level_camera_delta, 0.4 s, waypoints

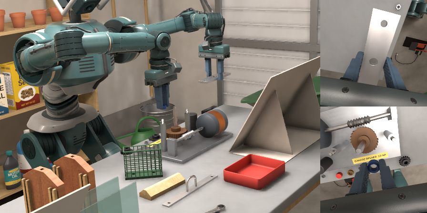R -17 470 1678, 1 100 0, -63 1 -78, 22. L 181 454 1966, 0 100 0, -78 0 63, 40. Base. Camera 625, -2 27 96, 100 6 0

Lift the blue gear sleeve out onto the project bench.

R416580518500500500478 L500500500500500500490 B500500500
